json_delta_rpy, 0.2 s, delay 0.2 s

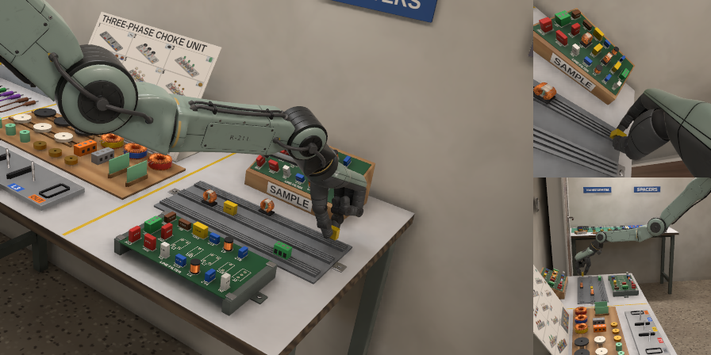R 816 36 50, 9 -11 -99, 93 36 5, 0, tips 20 42 148, 22 68 150, 8 52 80, -13 49 71. Base. Camera 213 -753 628, 44 78 -45, 89 -43 12

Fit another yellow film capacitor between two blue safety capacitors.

{"arm": {"position": {"x": -25.2, "y": 1.3, "z": 7.1}, "rotation": {"roll": -0.5, "pitch": 0.1, "yaw": -8.0}, "middle": {"middle_x": 0.0, "middle_y": 1.2, "middle_z": -0.8}, "ring": {"ring_x": 0.0, "ring_y": 0.8, "ring_z": -1.5}}}
